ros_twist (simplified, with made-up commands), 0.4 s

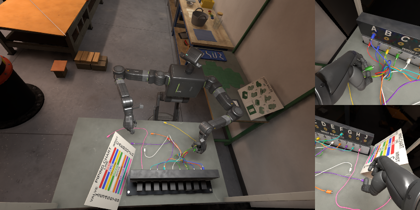R 404 -401 1054, 6 35 -93, 98 -18 0, 14, tips 18 27 106, 17 68 107, 7 43 74, -10 40 66, -21 40 59. L 537 53 1012, 6 -48 -88, -59 -72 35, 2, tips 18 -34 106, 19 -58 107, 7 -45 63, -10 -43 55, -22 -42 50. Base. Camera 866 -399 2057, -56 14 -81, 3 99 15

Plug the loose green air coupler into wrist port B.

right_twist: {linear: {x: 0.000, y: 0.000, z: 0.000}, angular: {x: 0.00, y: 0.00, z: 0.00}}
right_gripper: {position: 0.014}
right_thumb: {thumb_x: 0.000, thumb_y: 0.000, thumb_z: 0.000}
right_index: {index_x: 0.000, index_y: 0.000, index_z: 0.000}
right_middle: {middle_x: 0.000, middle_y: 0.000, middle_z: 0.000}
right_ring: {ring_x: 0.000, ring_y: 0.000, ring_z: 0.000}
right_little: {little_x: 0.000, little_y: 0.000, little_z: 0.000}
left_twist: {linear: {x: 0.057, y: -0.009, z: 0.017}, angular: {x: -0.09, y: 0.05, z: 0.73}}
left_gripper: {position: 0.000}
left_thumb: {thumb_x: 0.000, thumb_y: 0.000, thumb_z: 0.000}
left_index: {index_x: 0.000, index_y: 0.000, index_z: 0.000}
left_middle: {middle_x: 0.000, middle_y: 0.000, middle_z: 0.000}
left_ring: {ring_x: 0.000, ring_y: 0.000, ring_z: 0.000}
left_little: {little_x: 0.000, little_y: 0.000, little_z: 0.000}
cmd_vel: {linear: {x: 0.000, y: 0.000}, angular: {z: 0.000}}
